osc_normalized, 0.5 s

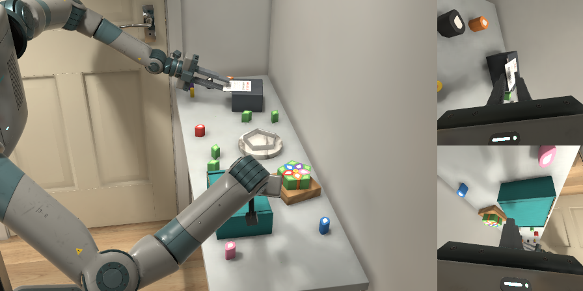R 699 -29 911, 17 69 -71, -97 24 0, 0. L 648 643 861, 94 -9 -32, 32 -3 95, 24. Base. Camera 562 -1091 1777, 3 83 -56, 100 -4 0

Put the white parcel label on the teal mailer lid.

[0.000, -0.002, 0.000, 0.000, 0.000, 0.000, 0.99, 0.000, 0.000, 0.000, 0.000, 0.000, 0.000, 0.96, 0.000, 0.000, 0.000]
